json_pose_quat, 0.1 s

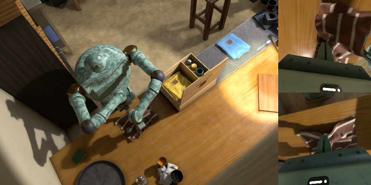R 351 -20 85, 10 0 -99, 0 100 0, 2. L 503 -22 76, -3 0 -100, -100 0 3, 3. Base. Camera 1050 -141 1650, -43 15 -89, 59 79 -15
{"right": {"position": [0.351, -0.020, 0.085], "rotation": [0.052, 0.001, 0.999, -0.001], "gripper": 0.002}, "left": {"position": [0.503, -0.022, 0.076], "rotation": [0.011, 0.706, -0.708, -0.011], "gripper": 0.003}, "base": [0.000, 0.000, 0.000]}

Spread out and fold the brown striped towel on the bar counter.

{"right": {"position": [0.348, -0.020, 0.075], "rotation": [0.058, -0.002, 0.998, 0.001], "gripper": 0.000}, "left": {"position": [0.490, -0.019, 0.054], "rotation": [0.025, 0.706, -0.707, -0.025], "gripper": 0.004}}
